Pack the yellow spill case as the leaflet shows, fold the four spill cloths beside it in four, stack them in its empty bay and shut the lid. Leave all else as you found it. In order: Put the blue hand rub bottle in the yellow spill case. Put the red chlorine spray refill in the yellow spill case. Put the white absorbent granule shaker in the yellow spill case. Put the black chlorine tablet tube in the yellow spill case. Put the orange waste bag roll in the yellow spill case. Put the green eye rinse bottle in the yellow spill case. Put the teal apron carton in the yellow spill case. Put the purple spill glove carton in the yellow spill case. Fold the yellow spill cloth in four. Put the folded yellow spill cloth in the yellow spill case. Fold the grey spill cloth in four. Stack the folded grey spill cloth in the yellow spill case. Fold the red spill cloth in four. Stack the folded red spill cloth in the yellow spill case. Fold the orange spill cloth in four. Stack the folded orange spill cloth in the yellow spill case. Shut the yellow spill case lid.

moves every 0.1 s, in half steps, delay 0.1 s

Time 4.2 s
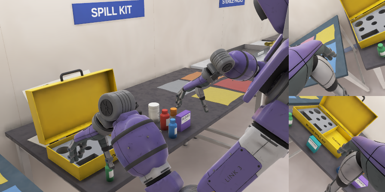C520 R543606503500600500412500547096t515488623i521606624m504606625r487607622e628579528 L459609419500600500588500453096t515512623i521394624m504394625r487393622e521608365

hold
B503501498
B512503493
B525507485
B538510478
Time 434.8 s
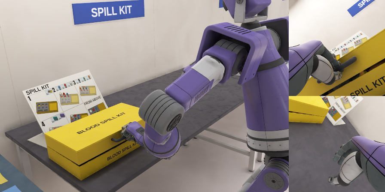C520 R559618612500600501401500511036t515521625i524572626m506572625r490540566e656555609 L476636501441561553545579460000t515459623i521448626m506450624r490457556e508572415

L503514492t504487495i500517492
L503514492t503487495i501515493
L503514492
L503514492
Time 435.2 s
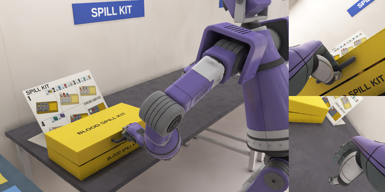C520 R559618612500600500401500511036t515521625i524572626m506572625r490540566e656555609 L476637501440560553545580460000t514459623i518449625m506451623r490457556e508573415

Lt503484493
L502512490500500500500
L502514490
L502514490498498501500i503512496
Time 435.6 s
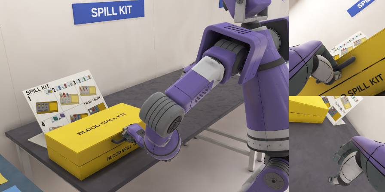C520 R559618612500600501401500511036t515521625i524572626m506572625r490540566e656555609 L476638501440560554545580460000t514458622i517449625m506451623r490457556e508574416

L501494497500500500500t503485494
L501492497
L504494498498500501500t501484494i498513495
Lt502482493m499504498
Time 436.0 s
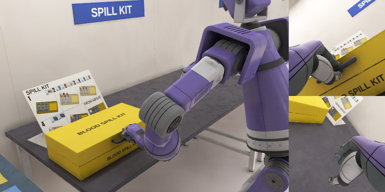C520 R558618612500600501401500511036t515521625i524572626m506572625r490540566e656555609 L476637501441560554545580460000t516460623i523449626m506452623r490457556e508573415

hold
L505500496
L505504496499498503500t501489496i499507497m500502499
L505502496t500498500i500501500m501500500
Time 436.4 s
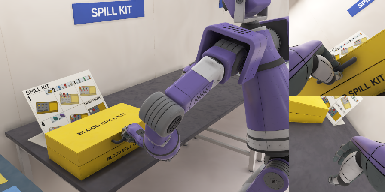C520 R559618612500600501401500511036t515521625i524572626m506572625r490540566e656555609 L476637501440560553545580460000t516460623i523449626m505452623r490457556e508573415

Lt500501500i500499500m500499500
L506502493t500501500i499499500m500499500
L506502493t500499499m500501499
Lt500499499m500500499
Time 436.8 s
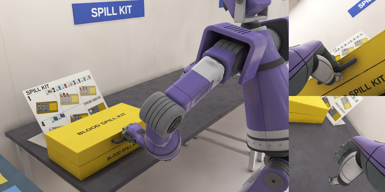C520 R559618612500600501401500511036t515521625i524572626m506572625r490540566e656555609 L476636501439559553544580461000t515464624i523446627m506450624r490457556e508573415

L507502492t500503499i499502497m500494499
L506502490t500510500i501487497m500487500r500502505
L505502491t500512500i501484497m500484501r500503506
Lt500507500i501484498m500488501r500502507
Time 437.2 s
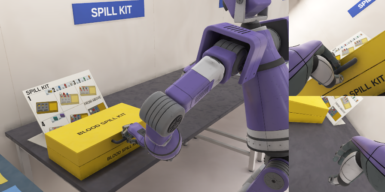C520 R559618612500600501401500511036t515521625i524572626m506572625r490540566e656555609 L477636500439560553545580460015t515470624i523441624m506441623r490458559e508573415

L501502497t500500501i500497501m500496501r500501505
Lt500497501i500503502m500502501r500500504
hold
Lt500498500
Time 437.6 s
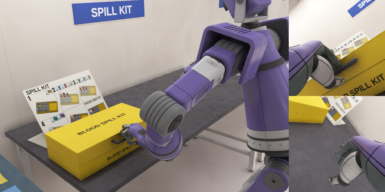C520 R559618612500600501401500511036t515521625i524572626m506572625r490540566e656555609 L477636499439560552545580460024t515473625i524434625m506434625r490460565e509573415

hold
L500504500
L500506500
hold
hold
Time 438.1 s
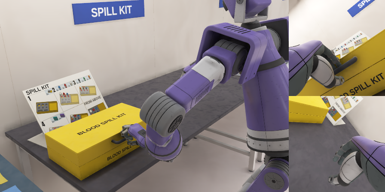C520 R559618612500600501401500511036t515521625i524572626m506572625r490540566e656555609 L477637499439560552545580460021t515471624i523435625m506435625r490460566e509573415

hold
Rt500497500i500503500m500503500 L503496496t500502500i500498500m500497500
Rt500498500i500502500m500502500 L507492492t500503500i500497500
Rt500493500i500506500m500506500 L511490490t500508500i500492500m500492500
Rt500499500i500501500m500501500 L513488490t500510500i500490500m500490500
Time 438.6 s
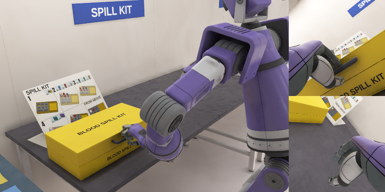C520 R559618612500600501401500511040t515520625i524574626m506574625r490540566e656555609 L478636498439560552545580460025t515473624i524433625m506433625r490460566e509572414

Rt500494500i500506500m500505500 L516484486t500508500
Rt500499500i500501500m500501500 L518480483
Rt500493500i500506500m500507500 L521480479
Rt500499500i500501500m500502500 L521482479t500502500i500499500m500499500
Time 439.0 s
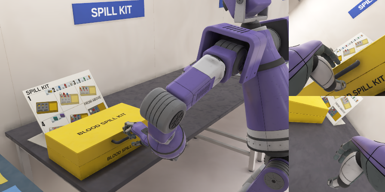C520 R559618612500600501401500511049t515515625i524579626m506579626r490540566e656555609 L481633496439560552545580460044t515482625i524424625m506423625r490460566e509569412

Rt500494500i500506500m500506500 L519484475t500507500i500493500m500494500
Rt500498500i500502500m500502500 L516488473499502498500t500512500i500488500m500488500
Rt500493500i500507500m500507500 L513492467t500516500i500484500m500484500
Rt500497500i500503500m500502500 L511496468499500498500t500517500i500485500m500483500
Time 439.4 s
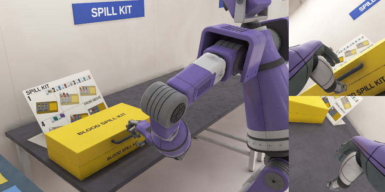C520 R559618612500600501401500511059t515510625i524584626m506584626r490540566e656555609 L485630490440560552545580460058t515489625i524416625m506417625r490460566e510563410

Rt501493500i500507500m500507500 L511498468499500498500t500516499i500484499m500483500
Rt501496500i500504500m500503500 L511498466498500496500t500512498i500489499m500488500
Rt500492500i500508500m500508500 L511498466
Rt500496500i500504500m500504500 L509498467499502498500
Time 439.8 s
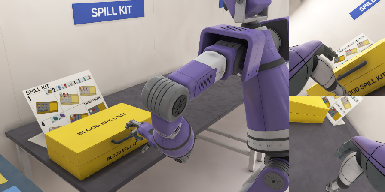C520 R559618612500600501401500511072t515504625i524591626m507590626r490540566e656555609 L487629483441562552546579459096t515510624i524395625m506395626r490460566e510558408

Rt500492499i500507499m500508499 L509498467499502498500
Rt500495500m500505500 L511498466497500499500
Rt500491499i500508499m500509500 L511496466497500499500
Rt500493498i500507499m500508500 L511496466498500496500
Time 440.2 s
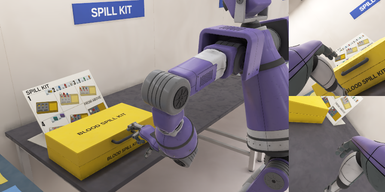C520 R559618612500600501401500511088t515495625i524598625m507598625r490540566e656555609 L490628476442563552547578458096t515512623i524395625m506394625r490460566e511554407

L511498466
Ri500502500 L511498466499500498500
L511498466497502499500
L511496466497502499500
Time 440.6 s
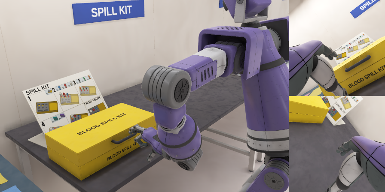C520 R559618612500600501401500511096t515488623i524606624m507606625r490540566e656555609 L492628469443565551548576457096t515512623i524395625m506394625r490460566e511550407

L510498469498500496500
L510498469
L508498474499500498500
L507498481
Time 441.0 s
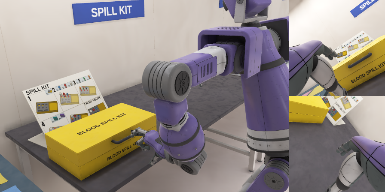C520 R559618612500600501401500511096t515488623i524606624m507606625r490540566e656555609 L494627462445566551549575455096t515512623i524395625m506394625r490460566e511547407

hold
L501500497
hold
hold
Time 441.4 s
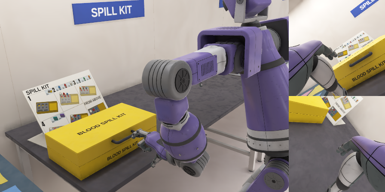C520 R559618612500600501401500511096t515488623i524606624m507606625r490540566e656555609 L495627460445567550549575455096t515512623i524395625m506394625r490460566e511546406

hold
hold
hold
hold
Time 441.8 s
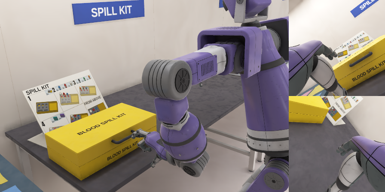C520 R559618612500600501401500511096t515488623i524606624m507606625r490540566e656555609 L495627460445567550549575455096t515512623i524395625m506394625r490460566e511546406

hold
hold
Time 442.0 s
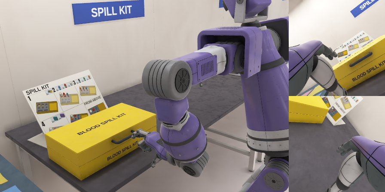C520 R559618612500600501401500511096t515488623i524606624m507606625r490540566e656555609 L495627460445567550549575455096t515512623i524395625m506394625r490460566e511546406

hold
hold
hold
hold
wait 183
done
